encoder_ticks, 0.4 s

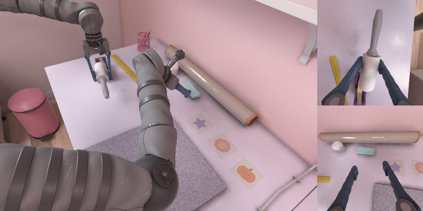R joints 52 46 -57 98 55 -84 81, 693 -310 139, 66 -12 -74, -17 -98 0, 82. L joints 84 14 -97 71 -113 92 -97, 581 15 106, -8 -11 -99, -81 59 0, 45. Camera 152 -559 652, 58 36 -73, 57 -82 5
2638,2571,1395,3161,2670,1087,2975,82,3000,2212,945,2859,761,3099,940,45

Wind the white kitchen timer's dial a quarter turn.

2638,2571,1395,3161,2670,1087,2975,82,2983,2185,972,2825,731,3083,1165,33
